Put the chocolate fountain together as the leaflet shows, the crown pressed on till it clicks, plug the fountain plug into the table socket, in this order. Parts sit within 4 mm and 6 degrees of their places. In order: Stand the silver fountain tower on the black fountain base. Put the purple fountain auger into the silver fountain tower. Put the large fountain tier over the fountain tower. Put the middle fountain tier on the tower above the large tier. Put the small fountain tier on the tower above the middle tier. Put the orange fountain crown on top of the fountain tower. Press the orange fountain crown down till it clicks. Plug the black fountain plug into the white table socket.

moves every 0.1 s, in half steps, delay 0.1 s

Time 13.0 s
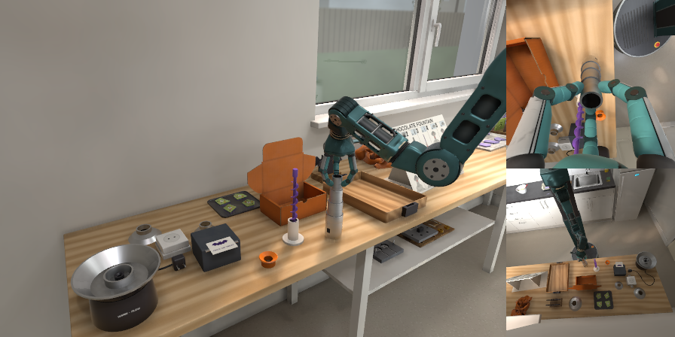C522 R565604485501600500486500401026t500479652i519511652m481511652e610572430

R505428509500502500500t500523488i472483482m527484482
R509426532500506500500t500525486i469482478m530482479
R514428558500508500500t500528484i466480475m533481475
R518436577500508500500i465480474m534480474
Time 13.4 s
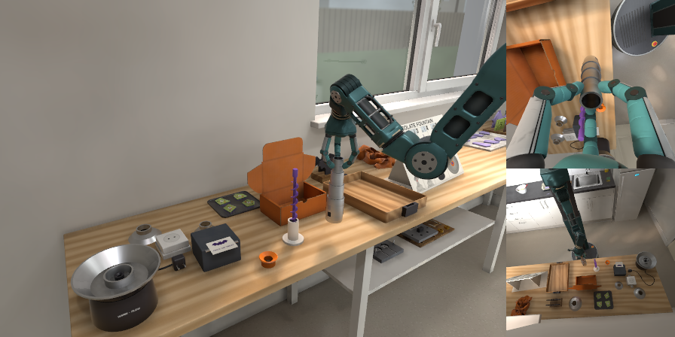C522 R566589487500600501484501401026t500479652i519511652m482511652e605569435

R521442587499506498500
R522446589499504498500
R522446589500504500500
R521448591
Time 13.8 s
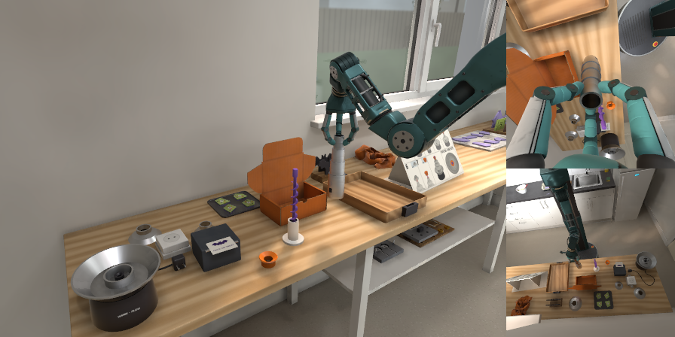C522 R569578503501600500480500402026t500479652i519511652m482511652e600560450

R521450591501502502500
R520456585501504502500
R519460579
R515470560502504499500
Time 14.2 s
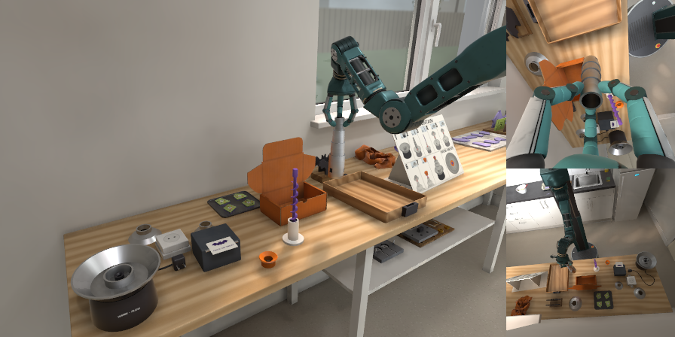C522 R574566525500600499477499403026t500479652i519511652m482511652e599549464

R512478542
R506488519503502501500
hold
hold
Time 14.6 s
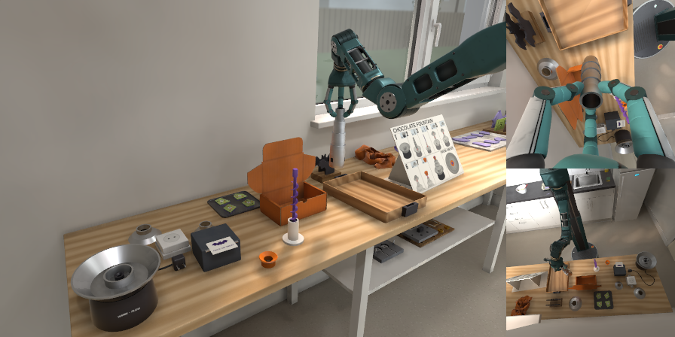C522 R577562534501600499475500403026t500479652i519511652m482511652e600542471

hold
hold
hold
R499500498
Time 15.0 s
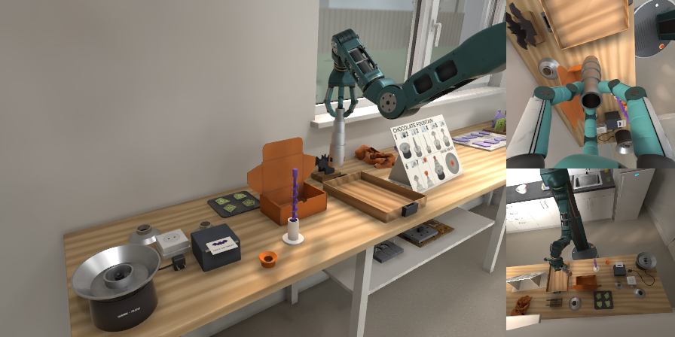C522 R577562534500600500475500403026t500479652i519511652m482511652e600542470

hold
hold
hold
B501500502
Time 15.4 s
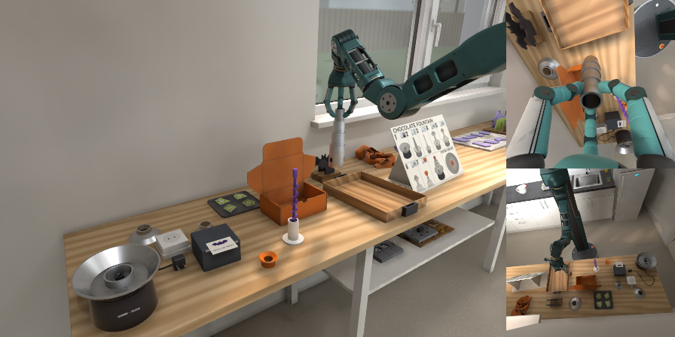C522 R576562534500600500475500403026t500479652i519511652m482511652e600542470

B503500507
B506500516
B509500525
R496498500 B512500534
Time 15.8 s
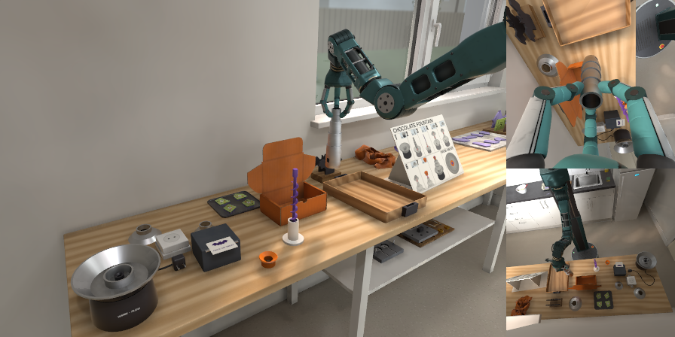C522 R573562534500600500477500403026t500479652i519511652m482511652e597542470

R495498498 B514501541
B517501548
B520501554
R499498498 B523501560
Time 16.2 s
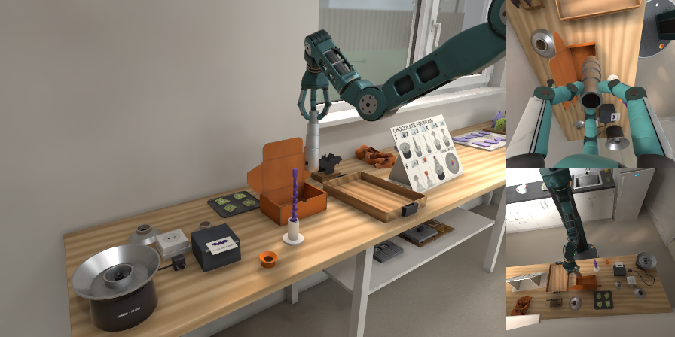C522 R549562526500600500491500400026t500479652i519511652m482511652e584542467

B524502567
B526502572
B527502574
R497498496 B529502577
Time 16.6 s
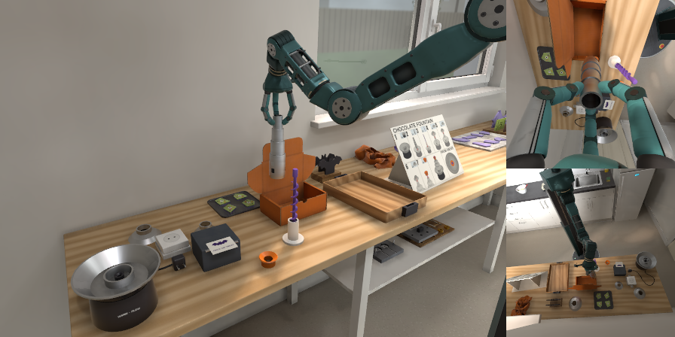C522 R516562510500600500511500401026t500479652i519511652m482511652e563542460

B530502580
B530502582
B530503583
B530503584
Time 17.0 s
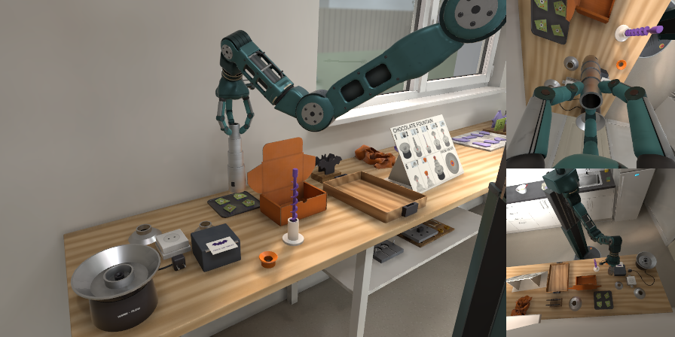C522 R486562487500600500532500405026t500480652i519511652m482511652e541542446

B530503581
B529502578
B528502575
B527502574
